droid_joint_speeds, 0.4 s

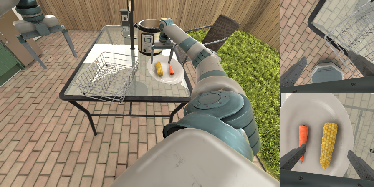R joints 48 67 -29 70 67 -104 -144, 550 -708 95, 0 0 -100, 70 71 0, 128. L joints 104 -10 -84 41 -84 103 -128, 706 -106 307, 0 0 -100, 0 -100 0, 128. Torso joints 595. Camera 112 -58 597, 47 -46 -76, -69 -72 0

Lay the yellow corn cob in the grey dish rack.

[-0.12, -0.02, 0.01, -0.03, 0.01, 0.15, 0.01, 0.27, 0.00, 0.00, 0.00, 0.00, 0.00, 0.00, 0.00, 0.00, 0.000]
